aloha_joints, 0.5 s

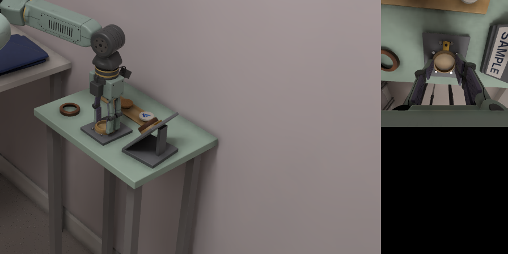R joints -39 106 82 126 72 87 -76, 565 -170 37, 0 0 -100, -19 -98 0, 48. Torso joints 618. Camera -666 -1004 1008, 76 35 -55, 48 -87 10
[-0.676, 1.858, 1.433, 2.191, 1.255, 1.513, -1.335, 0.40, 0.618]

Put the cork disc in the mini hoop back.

[-0.676, 1.858, 1.433, 2.191, 1.255, 1.513, -1.335, 0.50, 0.618]
